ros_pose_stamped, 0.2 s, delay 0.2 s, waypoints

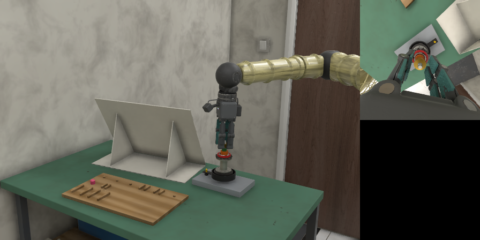R 506 -492 166, 3 0 -100, 13 -99 0, 37. Base. Camera 602 861 614, 4 -96 -27, -100 -4 0
pose: {position: {x: 0.5058, y: -0.4920, z: 0.1662}, orientation: {x: 0.998, y: 0.065, z: 0.015, w: 0.001}}
gripper: {position: 0.0367}
base: {forward: 0.0000, left: 0.0000, turn_left: 0.000}

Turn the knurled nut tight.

pose: {position: {x: 0.5060, y: -0.4923, z: 0.1668}, orientation: {x: 1.000, y: 0.027, z: 0.015, w: 0.002}}
gripper: {position: 0.0187}
base: {forward: -0.0001, left: 0.0000, turn_left: 0.000}
